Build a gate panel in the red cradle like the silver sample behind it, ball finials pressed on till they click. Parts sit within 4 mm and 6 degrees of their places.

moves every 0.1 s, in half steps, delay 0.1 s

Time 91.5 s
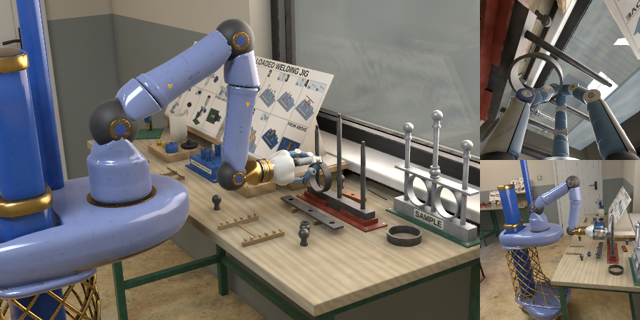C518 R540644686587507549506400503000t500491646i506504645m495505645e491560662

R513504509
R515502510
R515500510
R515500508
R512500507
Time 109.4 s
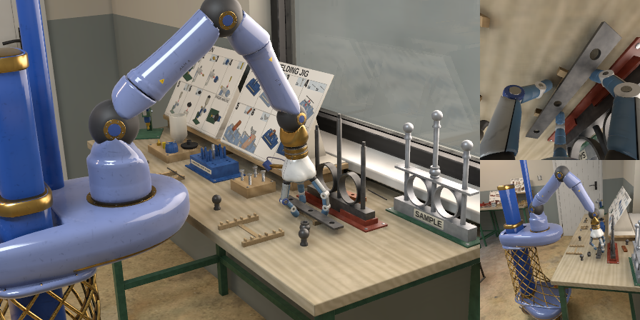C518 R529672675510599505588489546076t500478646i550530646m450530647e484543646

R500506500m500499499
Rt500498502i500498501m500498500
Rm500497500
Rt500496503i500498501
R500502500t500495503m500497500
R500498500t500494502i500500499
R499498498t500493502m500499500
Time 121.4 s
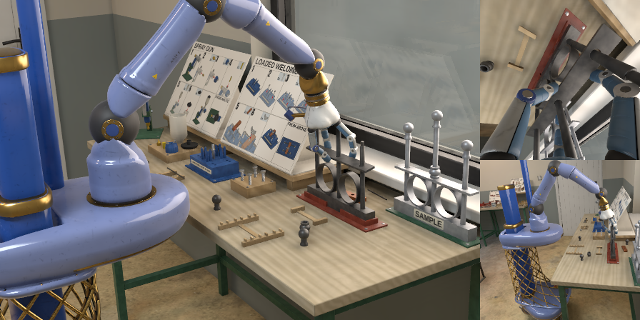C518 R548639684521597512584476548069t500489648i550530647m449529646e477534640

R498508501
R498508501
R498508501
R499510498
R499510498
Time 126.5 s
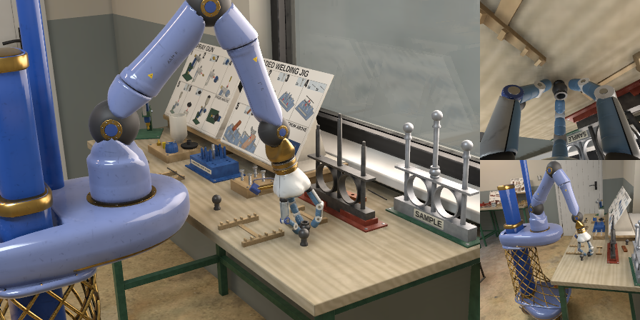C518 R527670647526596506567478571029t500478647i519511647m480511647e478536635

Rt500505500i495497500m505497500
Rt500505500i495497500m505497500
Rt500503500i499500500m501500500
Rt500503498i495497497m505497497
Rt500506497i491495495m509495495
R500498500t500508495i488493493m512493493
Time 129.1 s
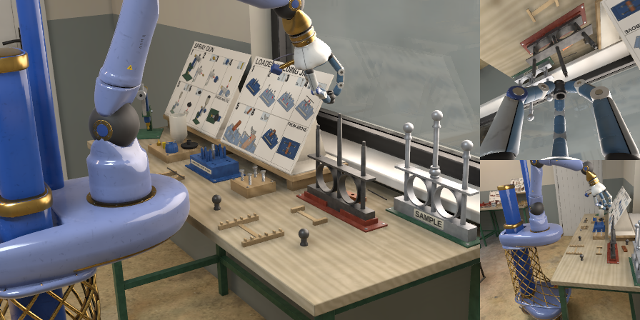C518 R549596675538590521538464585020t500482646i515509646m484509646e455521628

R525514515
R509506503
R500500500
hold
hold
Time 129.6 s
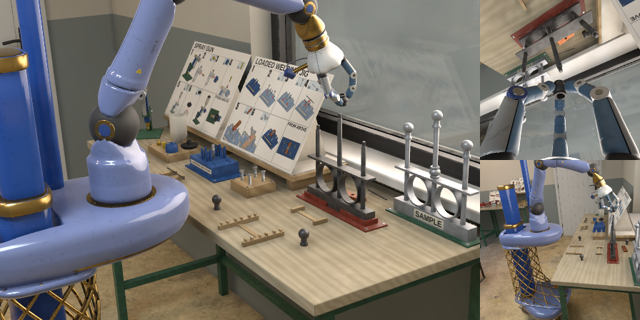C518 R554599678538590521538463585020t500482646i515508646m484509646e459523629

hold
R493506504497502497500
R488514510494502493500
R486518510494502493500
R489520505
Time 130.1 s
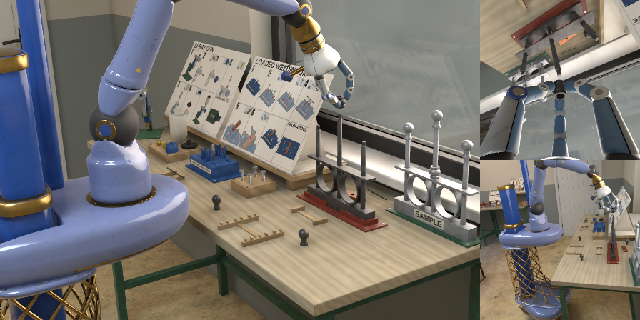C518 R552601680542589518538465586020t500482646i515508646m484509646e458522631

R494518502
R498516501
R500514500
R498512499t500509496i490494495m510494495
R498512499
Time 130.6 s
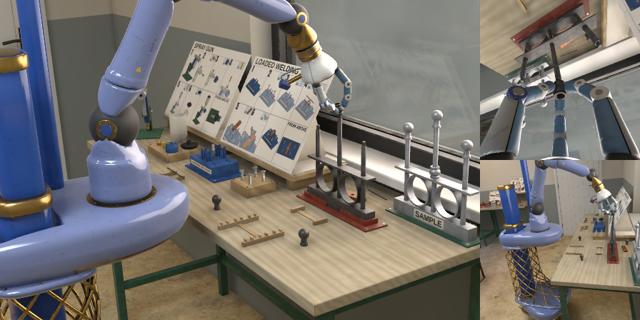C518 R551606680542589518538465586020t500482646i515508646m484509646e458522631

R498510499
R498508499
R500504500
R505502503
R507500504
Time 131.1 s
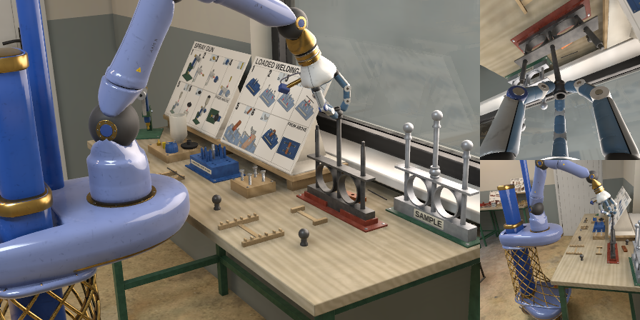C518 R551608680542589518538465586020t500482646i515508646m484509646e459522631

R505502503499500504500
R502502501498500507500
R502502501495500510500
R500504500493500511500
hold
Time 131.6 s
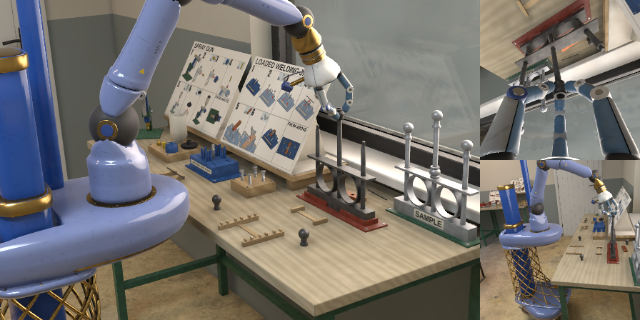C518 R552609680536592515540471587020t500482646i515508646m484509646e463524632

R499500498499500502500
R498500499
hold
R500504500
R500520500502500499500
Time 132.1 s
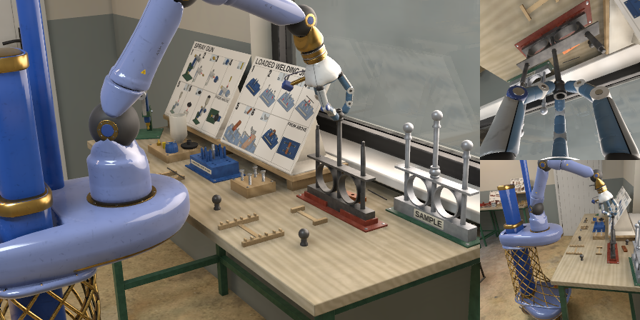C518 R552609680535593514540472587020t500482646i515508646m484509646e463525632

R500540500504500501500
R500554500
R500562500504500501500
R500566500505498503500
R500566500505498503500
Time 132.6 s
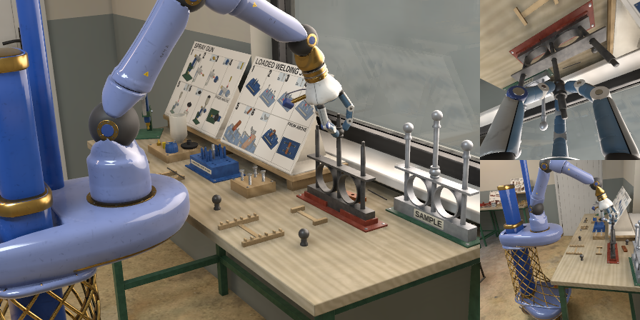C518 R552623680533593518540469586020t500482646i515509646m484509646e469528632

R502564499
R500562500
R498548501
R498532501
R498516501
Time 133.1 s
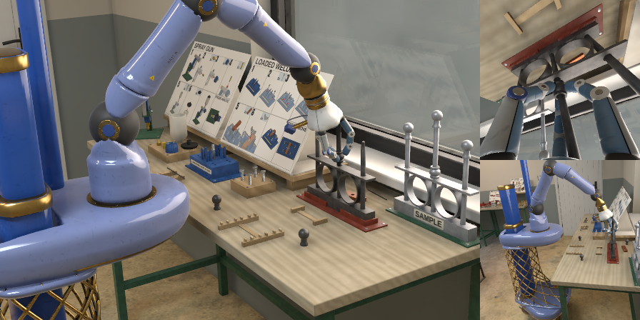C518 R552637680533593519540468586020t500482646i516509646m484509646e475533633

hold
R500500500
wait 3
R500496500t500504498i495497498m505497498
Rt500501500i499500500m501500500
R500492500t500499500i501500500m499500500
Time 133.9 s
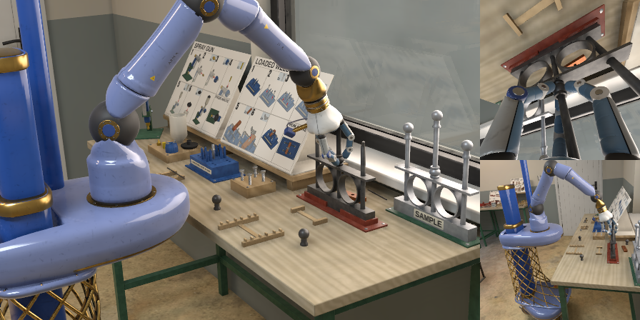C518 R552638680533593519540468586021t500482646i516509647m484509646e475533633

R499488498t500498500i501501500m499501500
R499476496i502501499m498501499
R495470491t500498499i502501499m498501499
R490470480t500493500i507504500m494504500
R486478473
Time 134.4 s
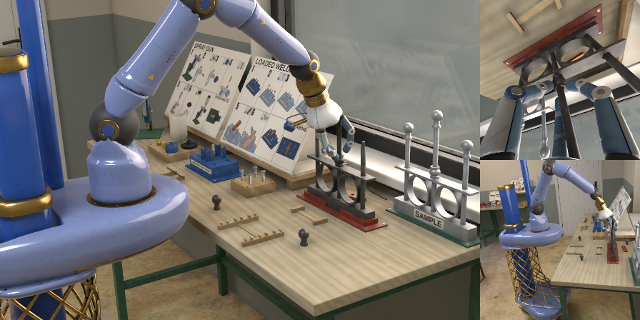C518 R551633679533592519540468586026t500479646i518510646m481511646e472530631

R484484467
R481486464500500500500m498501500
R480486460t500499500
R478484461m499500500
R473474466
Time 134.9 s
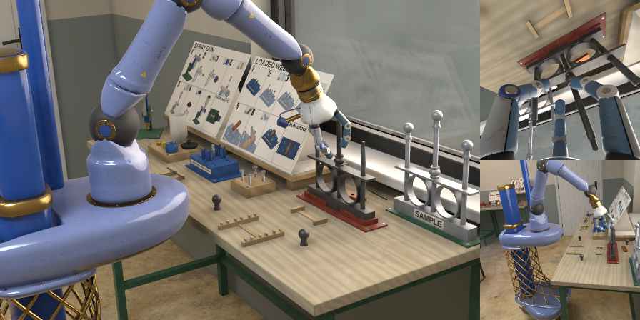C518 R546629669534592519540468586039t500473646i524514647m477514646e464525626

R467464474501496502500
R465452500501494502500
R466444527501494504500
R475442557502492506500e478490511
R487444575502492508500e500498513
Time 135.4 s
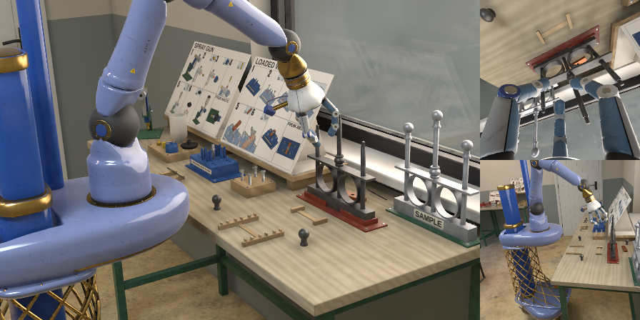C518 R538617670532593521537468587039t500472646i524514647m476514646e453520626

R506460582503496512500e531512514
R523480583505500515500
R547506582506506521500
R564528581509512524500
R574554580509518529500
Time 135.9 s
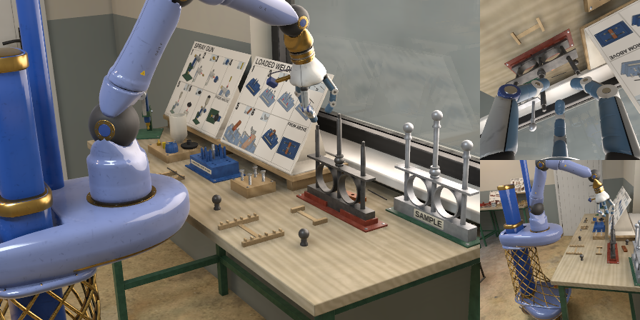C518 R543611691518595524542470586039t500472646i524514647m476514646e472530631

R575576576507522529500
R567594570507524529500
R554602563505524525500
R538608558504520520500
R524608551502516514500
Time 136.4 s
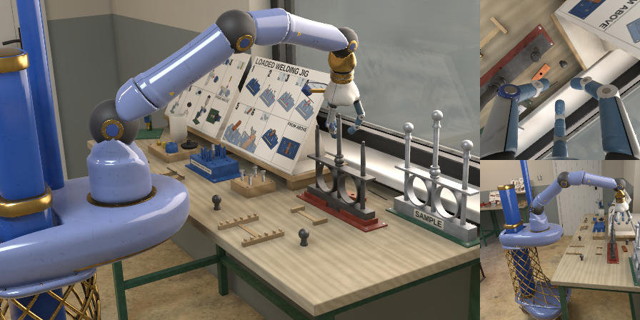C518 R559633710497596528565481574039t500472646i524514647m476514646e496562648

R511590538500510508500
R504570526501506502500
R500540513
hold
hold
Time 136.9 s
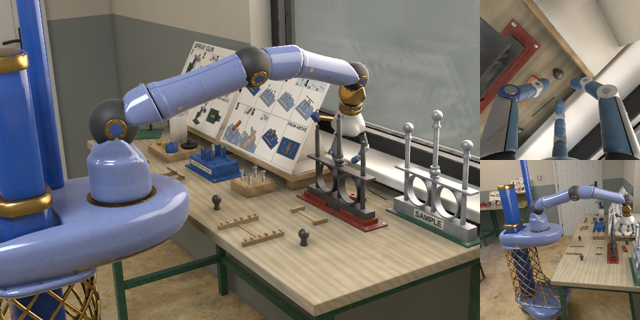C518 R561652717493596528570485570039t500472646i524514647m476514646e500574655

hold
hold
hold
R497520505
R492542509
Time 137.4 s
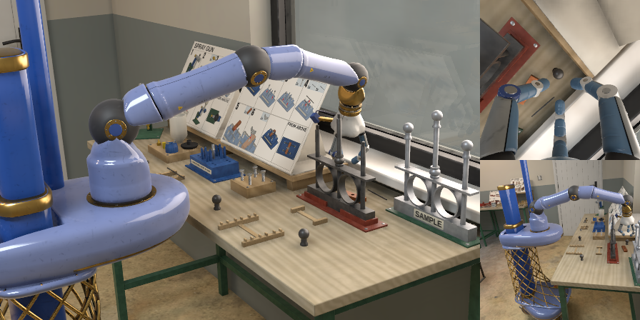C518 R561653718494596528570484569039t500472646i524514647m476514646e500575655

R492560515
R492562517
R494552516
R497534509502500499500
R499516504
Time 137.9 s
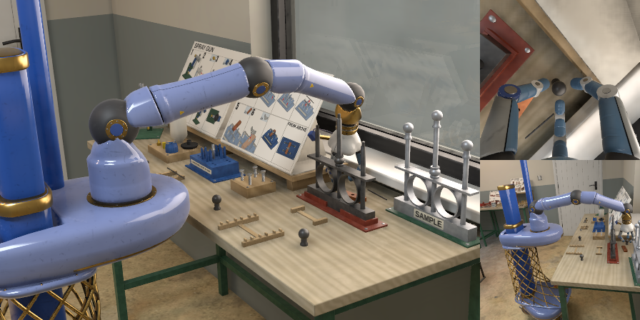C518 R559667721493596529570484569039t500472646i524514647m476514646e501582658

hold
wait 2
Rt500504500i496498500m504498500
hold
Ri496498500m504498500
Rt500504501i496498500m504498500
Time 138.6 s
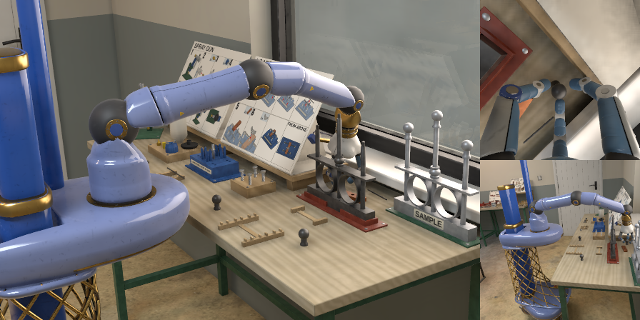C518 R559667722494595529570484569033t500476646i521512647m479512647e501582658

Ri496498500m504498500
Rt500504500i496498500m504498500
Rt500506500i496498500m504497500
Rt500504500i496497500m504497500
Rt500501499i499499499m501499499
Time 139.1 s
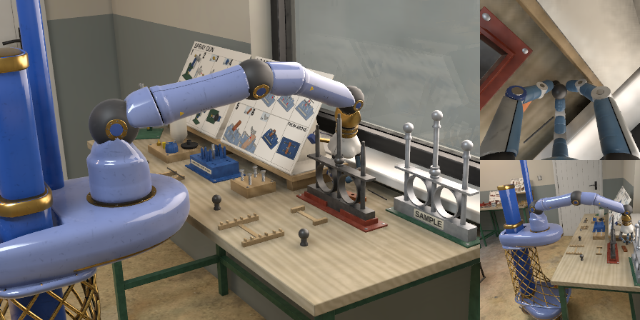C518 R559667722494595529570484569023t500480647i517510647m483510647e501582658

Rt500508495i489494494m511493494
Rt500517491i480489487m520488487
Rt500522488i474485482m526485482
R500490500t500521489i476486484
R500476500
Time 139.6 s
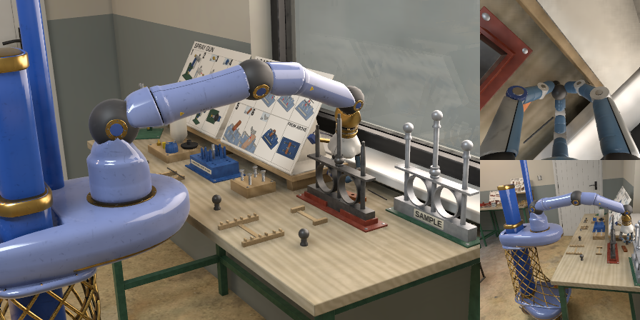C518 R559667722494595529570484569019t500482646i514508645m485509645e501582658

R500462500m524485484
R499454498
R501440498500496500500
R502424493500492500500
R500404487501486498500e492460481
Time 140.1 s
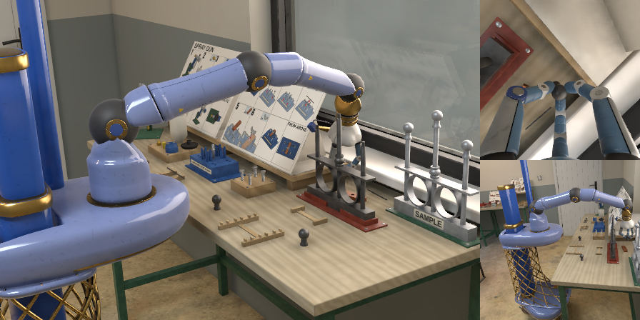C518 R560655721493595529569483571019t500482646i514509645m485509645e499575657

R498390480502476493500
R489384470503470491500
R475386464505468488500
R460392458504466486500
R448396453504466484500
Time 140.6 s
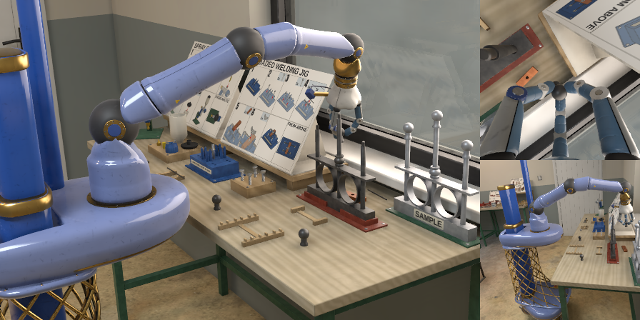C518 R556626714495595531549476584019t500482646i514508645m485509645e493555645

R440402451505466482500
R435410450504466480500
R436424452503468480500
R442438459503472482500
R452458466502476485500e444456458
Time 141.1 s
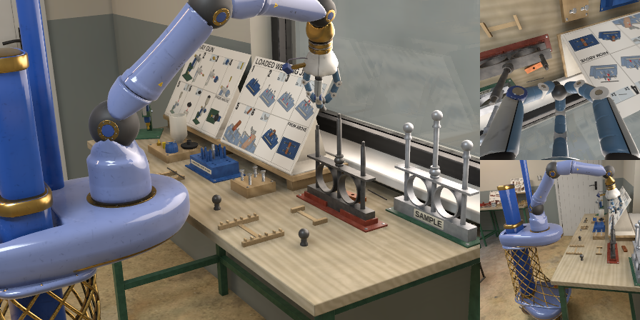C518 R540603702504594533517466593019t500482646i514508645m485509645e473531629

R465480475500478487500i477486485m523484484e459472468
R483504486502482491500
R502526499500488494500
R517542508
R520546511
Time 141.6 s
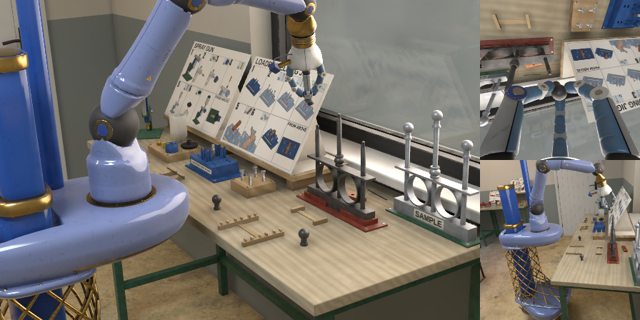C518 R536603698508593535499465594019t500482646i514508645m485509645e470529625

R515534510
R507516504
hold
hold
R500498500
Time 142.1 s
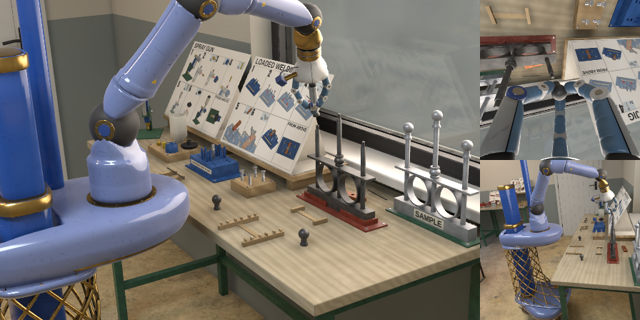C518 R538609699508593535499465594019t500482646i514508645m485509645e473531626

hold
hold
R502498499
hold
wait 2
R498500501502500499500
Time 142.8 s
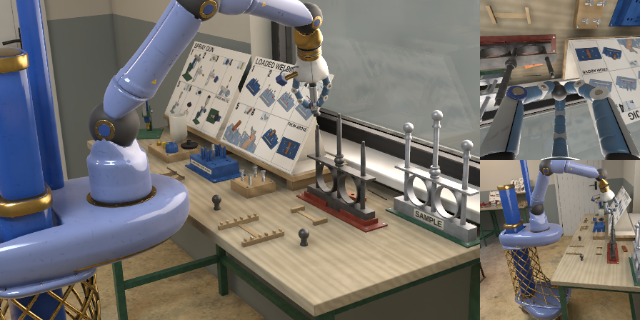C518 R539609700508593535499465594019t500482646i514508645m485509645e473532626

R498504499
R497508497502498499500
R495510497504498499500t500521489i478485485m523483484
R495510497
R495510497502500499500
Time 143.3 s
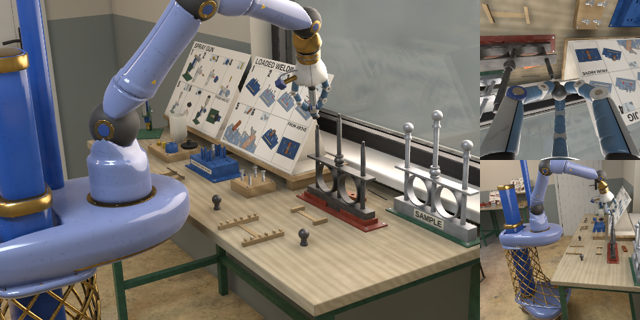C518 R538611699508592537498463593019t500482646i514508645m485509645e473531624

R498512499
R498510499
R498510499
R500510500
R503508503
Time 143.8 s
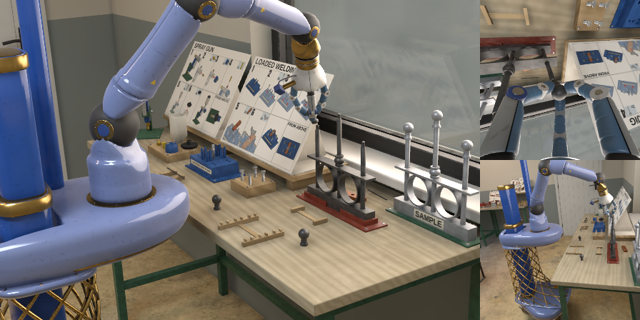C518 R537614699508592538498462593019t500482646i514508645m485509645e474532624

R507506504
R507506504
R507504504
R510504505499500502500
R510502505493500512500
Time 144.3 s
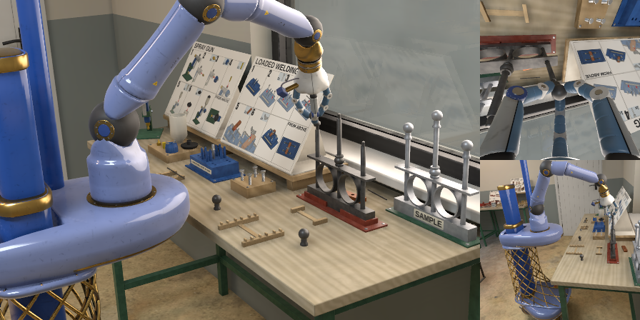C518 R539616700507592537498463593019t500482646i514508645m485509645e476534625

R510500505488500522500
R510498505485500525500
R510500505483500528500
R506502505483500526500
R503506503486500523500
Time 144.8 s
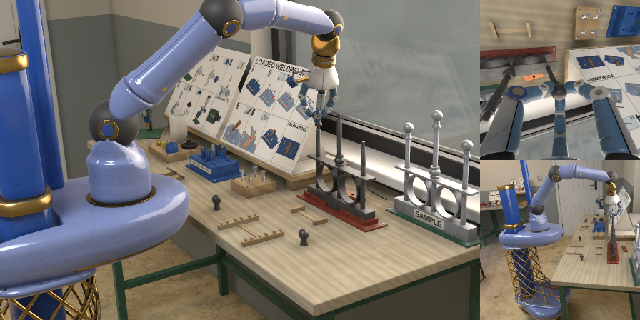C518 R541616701486596525505476597019t500482646i514508645m485509645e487544635

R501506502490502515500
R500506500493500511500
R500508500495500506500
R500510500499500502500
R500508500
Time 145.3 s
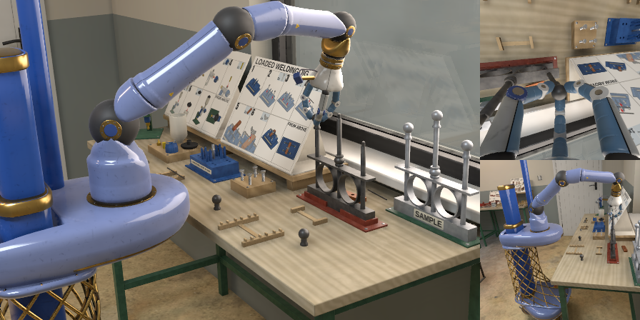C518 R541618701477595520508482598018t500482646i514508645m485509645e491550640

R500508500
R500508500
hold
hold
R500504500t500518490i481487488m519486487
Rt500508497i492494496m508493496
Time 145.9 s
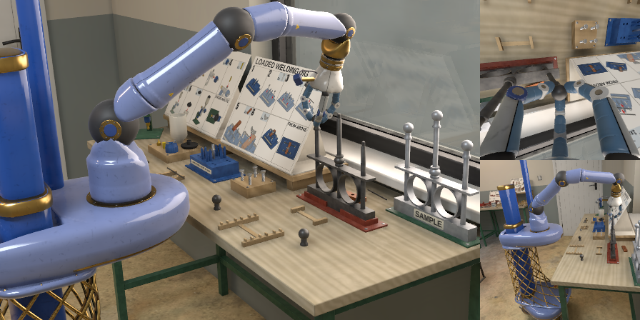C518 R541618701477595520508482598018t500482646i514508645m485509645e491550640

R500500500t500499500i500500501m500500501
R500494500t500499500i501500500m499500500
R498484499503500495500t500498500i501501500m499501500
R493472496505500490500i501501499m499501499
R488466493509500487500t500497499i504502499m497502499
